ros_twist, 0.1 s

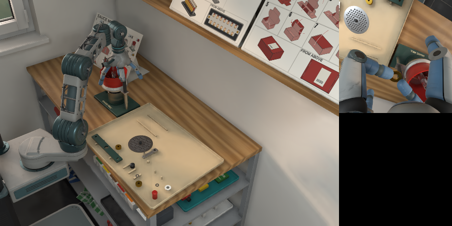R 547 85 231, -1 0 -100, 35 94 0, 18, tips 0 -19 127, 97 0 156, 0 18 127, -97 0 155. Base. Camera -185 -1282 1263, 47 62 -63, 80 -60 1

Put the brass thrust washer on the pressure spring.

twist: {linear: {x: 0.024, y: 0.072, z: 0.030}, angular: {x: 0.00, y: 0.03, z: 0.13}}
gripper: {position: 0.003}
thumb: {thumb_x: 0.000, thumb_y: 0.000, thumb_z: 0.000}
index: {index_x: 0.000, index_y: 0.000, index_z: 0.000}
middle: {middle_x: 0.000, middle_y: 0.000, middle_z: 0.000}
ring: {ring_x: 0.000, ring_y: 0.000, ring_z: 0.000}
cmd_vel: {linear: {x: 0.000, y: 0.000}, angular: {z: 0.00}}
